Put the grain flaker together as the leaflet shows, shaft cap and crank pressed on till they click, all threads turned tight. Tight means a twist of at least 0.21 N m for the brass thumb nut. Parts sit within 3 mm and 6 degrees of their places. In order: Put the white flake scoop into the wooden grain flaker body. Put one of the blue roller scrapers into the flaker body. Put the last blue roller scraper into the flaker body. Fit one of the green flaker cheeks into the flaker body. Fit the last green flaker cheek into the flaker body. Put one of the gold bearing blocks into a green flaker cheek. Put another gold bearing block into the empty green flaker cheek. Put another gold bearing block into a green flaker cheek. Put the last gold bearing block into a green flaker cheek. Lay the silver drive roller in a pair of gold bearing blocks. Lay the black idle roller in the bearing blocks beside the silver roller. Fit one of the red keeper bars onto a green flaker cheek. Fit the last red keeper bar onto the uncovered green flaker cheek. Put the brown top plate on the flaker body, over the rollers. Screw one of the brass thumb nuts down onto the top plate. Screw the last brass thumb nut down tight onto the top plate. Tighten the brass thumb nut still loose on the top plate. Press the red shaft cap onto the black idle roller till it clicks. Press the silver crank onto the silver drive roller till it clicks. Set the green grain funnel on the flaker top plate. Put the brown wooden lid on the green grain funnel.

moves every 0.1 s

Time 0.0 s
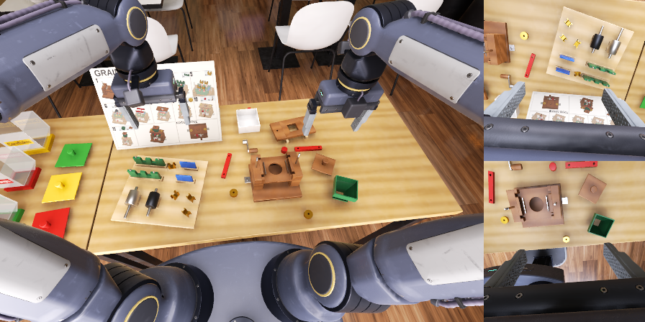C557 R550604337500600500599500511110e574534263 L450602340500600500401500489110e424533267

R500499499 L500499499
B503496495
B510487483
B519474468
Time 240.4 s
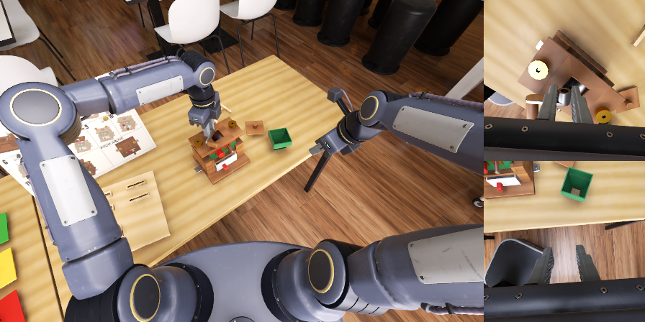C557 R550629342478592531581499559032e573533258 L471643368500600500535500594018e415570315

R554477493487500491500 L526503483500520500500
R555476493487500491500 L526503482500520500500
R554476493487500491500 L526504482500520500500e510506508
R551478494488500491500 L525508484500519500500
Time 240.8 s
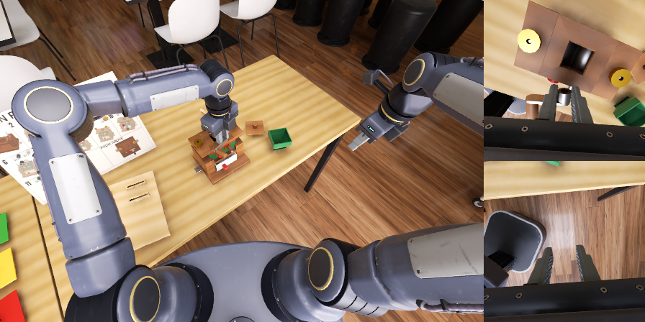C557 R576618339491599511581500559032e573533259 L483645360500600500563500578018e419571317

R543481495490500492500 L524518486500519500500
R531486496493500494500 L520527489500517499500
R517492498496500496500 L511531495500511499500
L502530499500505500500
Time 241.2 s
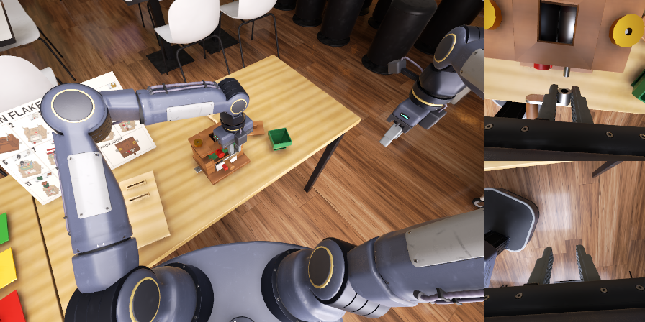C557 R589612337500600501581500559032e573534262 L491654356500600500579500561018e423577322

L498517500
L499505500
hold
L499499499
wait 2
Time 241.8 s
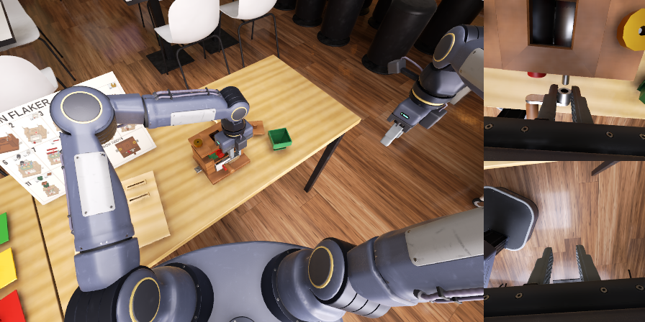C557 R590612337501600500581500559032e573534263 L491660356500600500580500560018e424579323

R498499499
L498500499
hold
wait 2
L498499502500501500500
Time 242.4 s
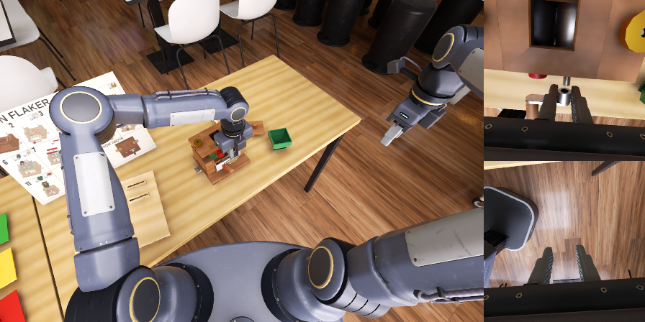C557 R590612337501600500581500559032e573534263 L491660356500600500580500560018e424579323

L497499504500501499500
L496499505
L496499504
L496499504
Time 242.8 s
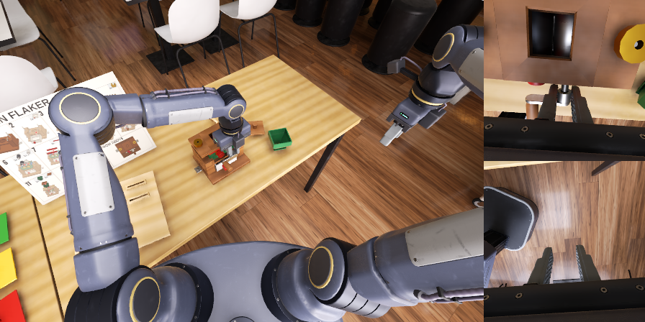C557 R590612337501600500581500559032e573534263 L490660359501600500581500559018e423579323

L496499504
L497499502
L498499500
hold
hold
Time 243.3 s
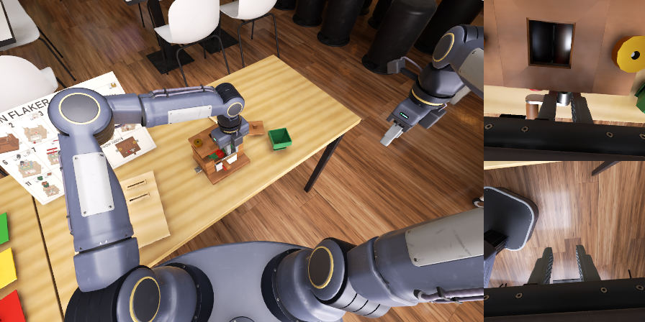C557 R590612337501600500581500559032e573534263 L489660360501600500581500559018e422580323

L497499502
L495499505e498506502
L494499507500500501500
L494499507501500501500
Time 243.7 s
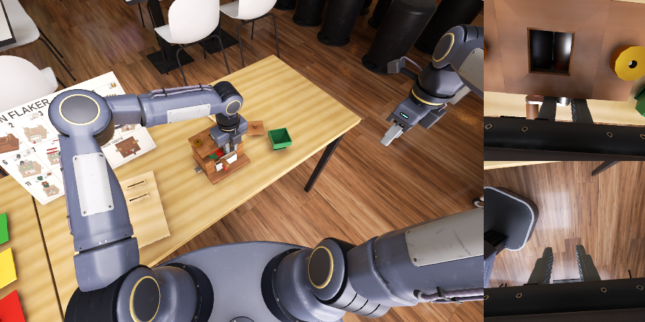C557 R590612337501600500581500559032e573534263 L487660361500600499581500559018e422581324

L493499508503500501500
L491499510503500502500
L491499510
hold
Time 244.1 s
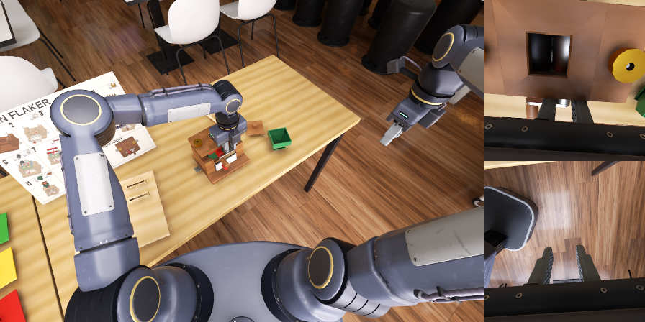C557 R589612338500600500581500559032e573534264 L487660363500600500581500558018e422581324

hold
L495499505
L498499501502500500500
L500499498501500500500
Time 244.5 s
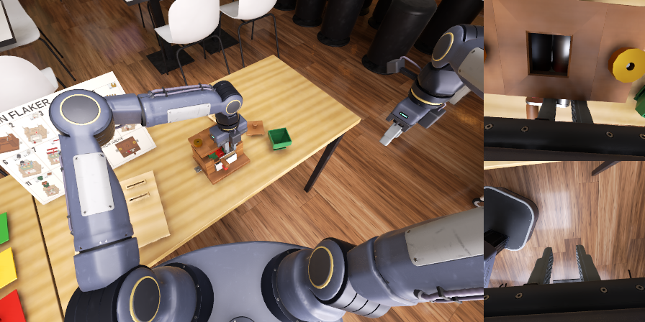C557 R589612337500600500581500559032e573534263 L487660362500600500581500558018e422581324

L502499495500500500500
L502499495499500500500
hold
hold
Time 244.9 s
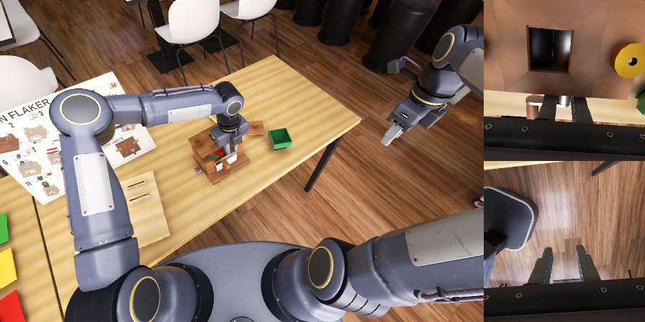C557 R590612337501600500581500559032e573534263 L488660361500600499581500558018e422581323

hold
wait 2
L500499498
L501499498
hold
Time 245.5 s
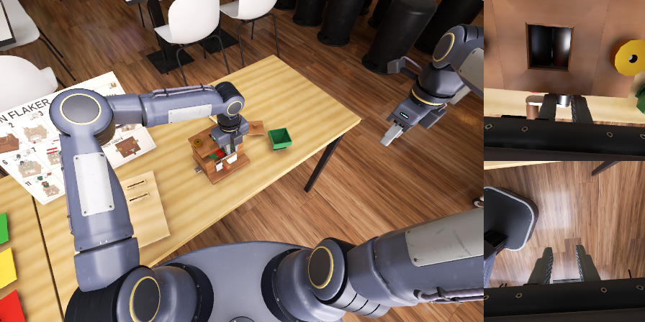C557 R590612337501600500581500559032e573534263 L488660361500600499581500558018e422580323

hold
hold
L502500496
L505500492
L506499490
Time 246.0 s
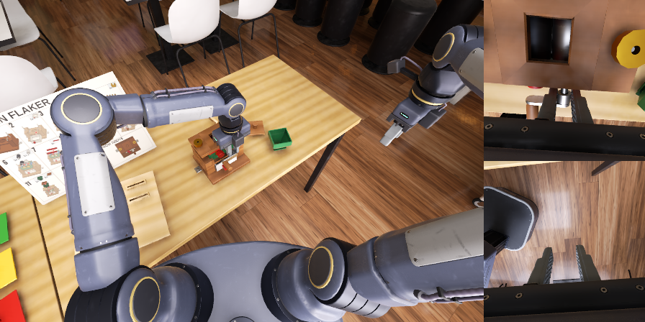C557 R590612337501600500581500559032e573534263 L489660359500600499581500558018e423580323

L506499490
L503499493
hold
hold
hold
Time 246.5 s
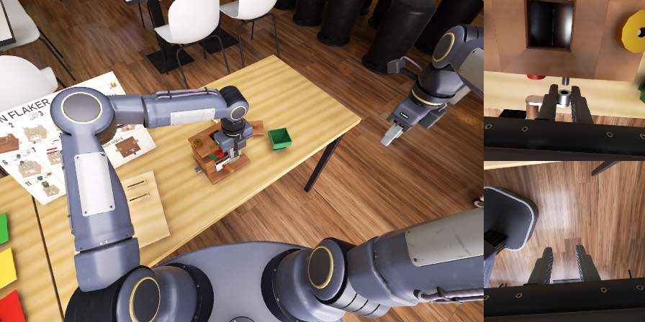C557 R590612337501600500581500559032e573534263 L491660357500600499581500558018e424579323

L497499502500499500500
L495499505
L495500506501499499500
L495500505
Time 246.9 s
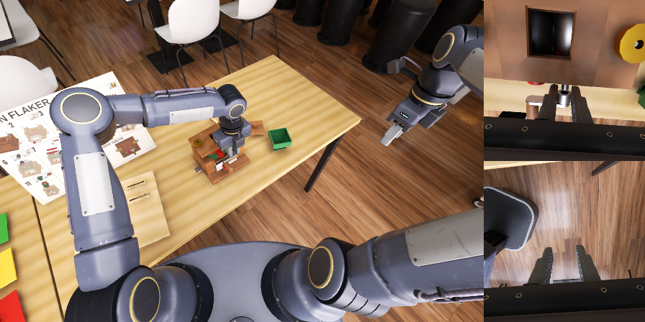C557 R590612337501600500581500559032e573534263 L490660359501600500580500559018e423580323

L495499504
L496498504
L497499503
hold
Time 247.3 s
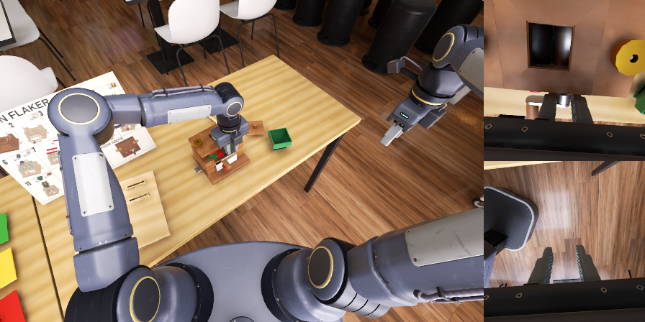C557 R590612337501600500581500559032e573534263 L488660361501600500580499560018e422580323

hold
hold
L497499501
L495499504
hold
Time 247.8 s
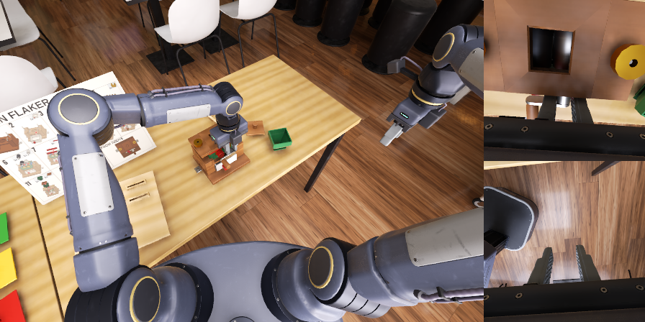C557 R590612337501600500581500559032e573534263 L487660362501600500580499560018e422580323

hold
hold
L499499500500500501509
hold
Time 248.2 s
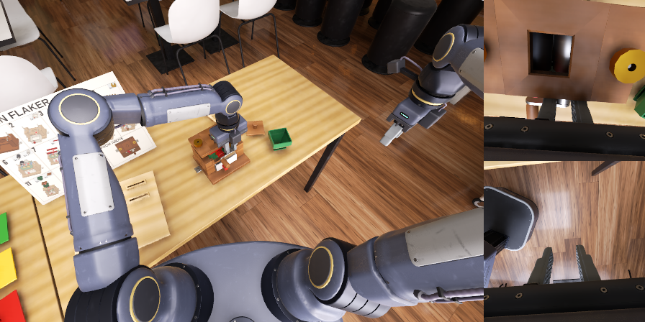C557 R590612337501600500581500559032e573534263 L487660362500600500580500560018e422580323

L499501500500500500500
L499502499
L499503499500500500509
L499504499
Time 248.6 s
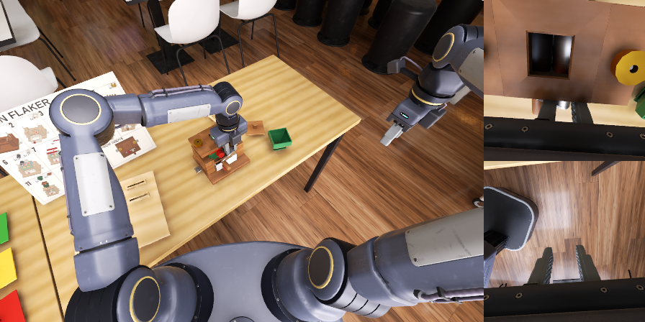C557 R590612337501600500581500559032e573534263 L487661362500600500580500560018e422581323

L500502499500500500497
L499501499500500500509
hold
hold
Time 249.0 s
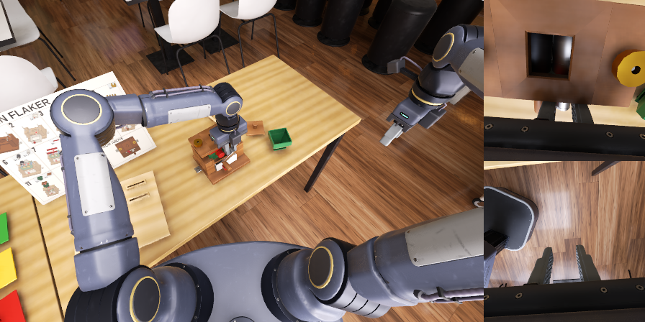C557 R590612337501600500581500559032e573534263 L487662362500600500580500559018e422581324

hold
hold
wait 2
L500501500
L500502500
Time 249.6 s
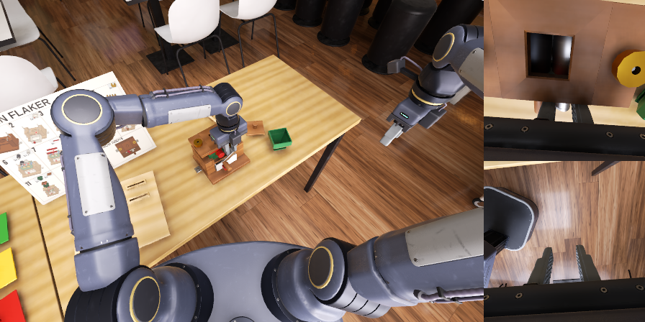C557 R590612337501600500581500559032e573534263 L487662362500600500580500559018e422581324

L499503499
L499503499
hold
hold
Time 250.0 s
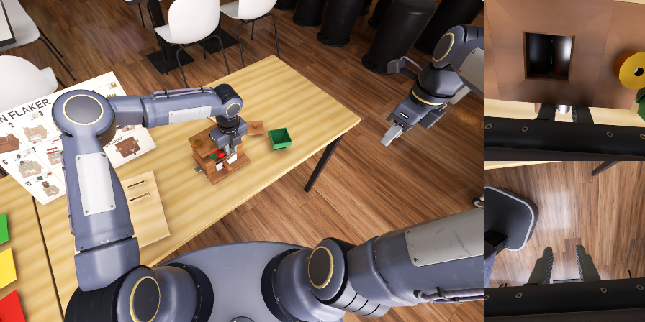C557 R590612337501600500581500559032e573534263 L487663362500600500580500559018e422581324

L499501499500500500510
L499501499500500500504
hold
hold
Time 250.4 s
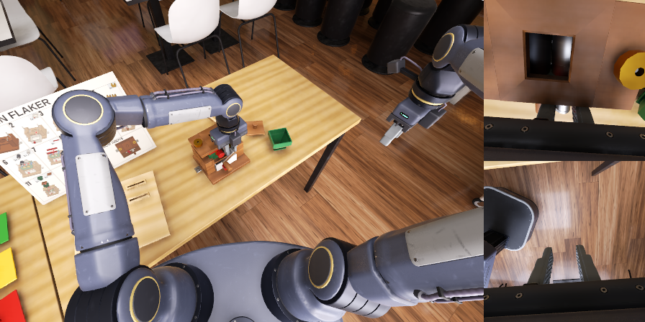C557 R590612337501600500581500559032e573534263 L487663362500600500580500559027e422581324

L500499499
L500490500e498500499
L500482499
L499479499
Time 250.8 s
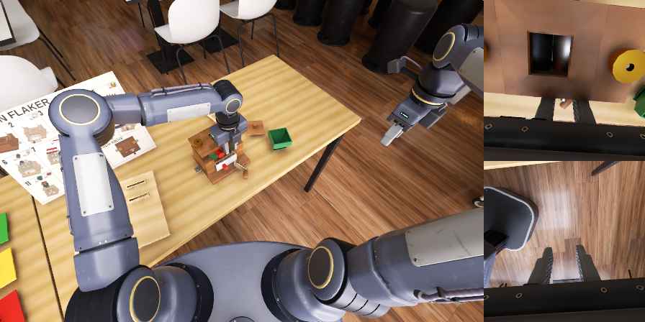C557 R590612337501600500581500559032e573534263 L487659362500600500580500559022e422581323

L500481499
L500488499
hold
L499499499
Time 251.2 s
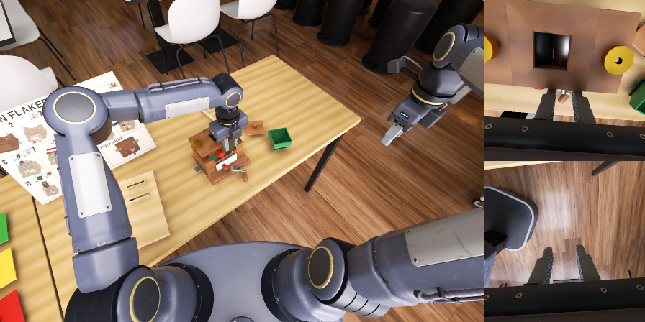C557 R590612337501600500581500559032e573534263 L487654362500600500580500559022e422578322

hold
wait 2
L507500488501500500477
L514502478
L516507477
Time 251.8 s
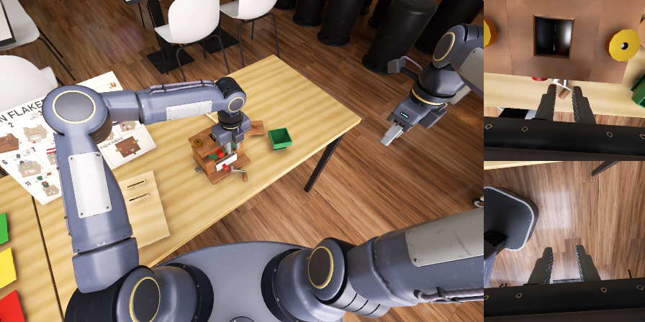C557 R590612337501600500581500559032e573534263 L490655358500600500580500559022e423577322

L511512484
R499499499 L505513492
L499509499
L496505503
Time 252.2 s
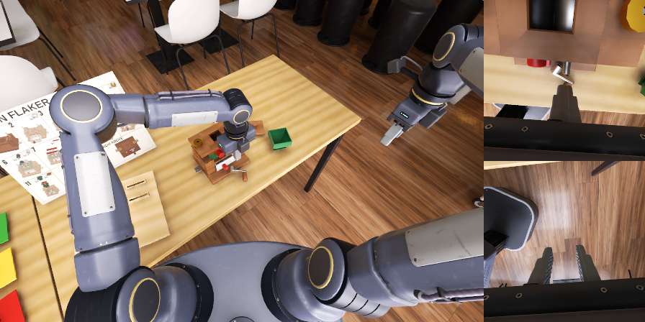C557 R590612337501600500581500559032e573534263 L493659354500600501580500559000e425578323

L496501504
L495499505
L495498505
L495499505501500500500
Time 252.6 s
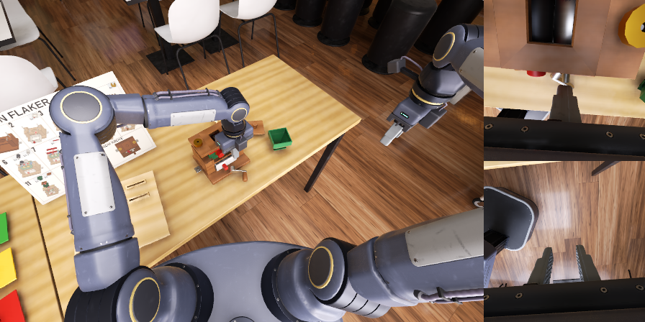C557 R590612337501600500581500559032e573534263 L491660356500600500580500559000e424578323

L495499506e497503501
L494500506502500501500e498503501
L494500505
L494500506
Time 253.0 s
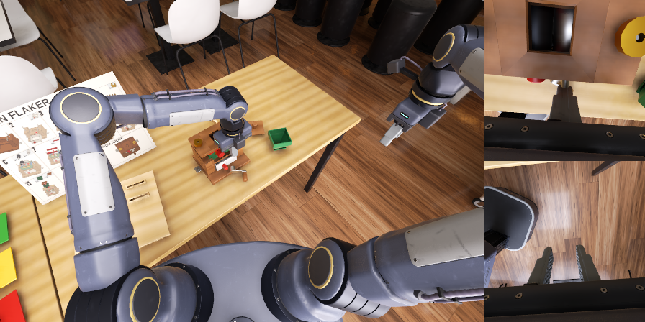C557 R590612337500600500581500559032e573534263 L490660358500600501581499559000e423579323

hold
hold
L498499500
L502498495501500500526
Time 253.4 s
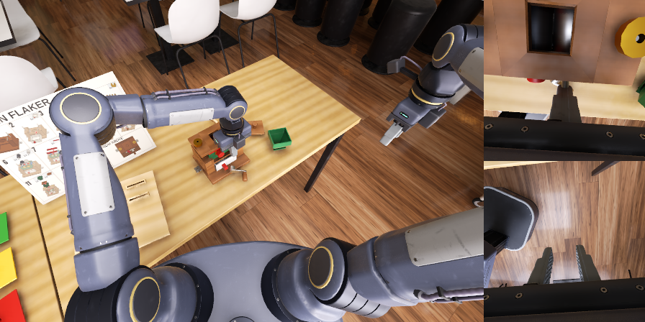C557 R590612337500600500581500559032e573534263 L490660358500600501581499559000e423579324

L504494493500500500500
L504488493499500499500
L497485502
L490488511
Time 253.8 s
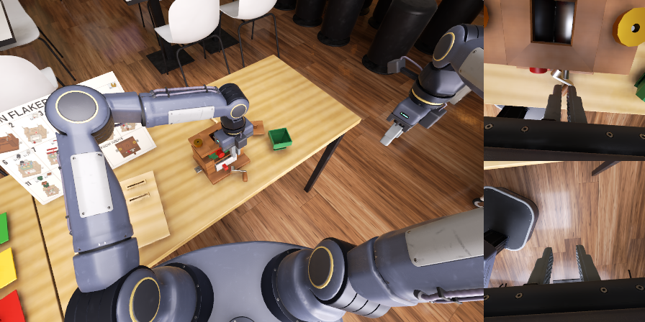C557 R590612337500600500581500559032e573534263 L491656357501600500581499559015e423577322

L489497513
L492506509
L495512504
L498513501
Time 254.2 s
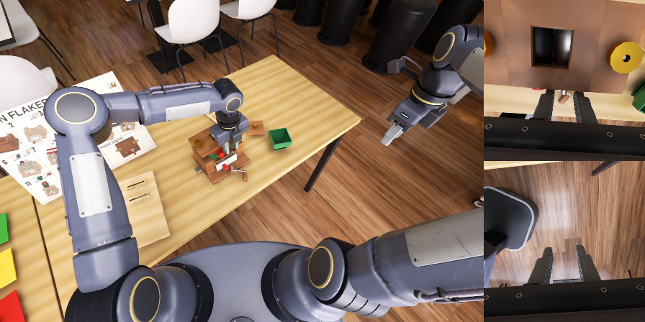C557 R590612337501600500581500559032e573534263 L488658361501600500580499559026e422579322

L499509499
hold
hold
L500499499500500500474
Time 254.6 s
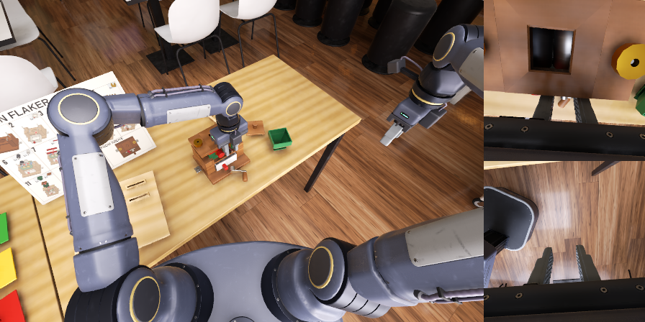C557 R590612337501600500581500559032e573534263 L488660361501600500581499559026e422580323

hold
hold
hold
hold
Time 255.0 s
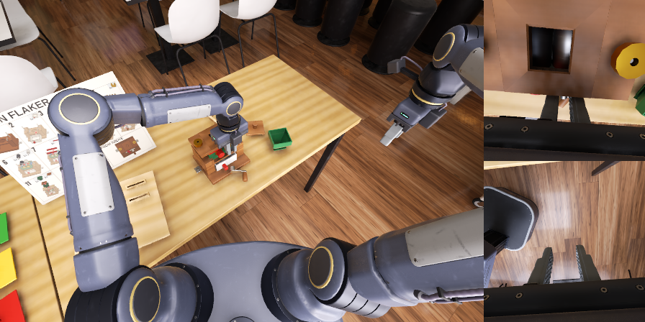C557 R590612337501600500581500559032e573534263 L488660361501600500581499559013e422580323

hold
hold
hold
hold
hold
L499499499500500500519
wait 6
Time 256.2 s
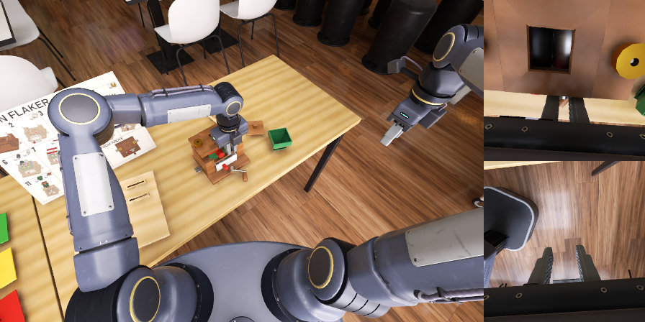C557 R590612337501600500581500559032e573534263 L488660361501600500581499559019e422580323

hold
hold
hold
L503499495
L509497486e502499500
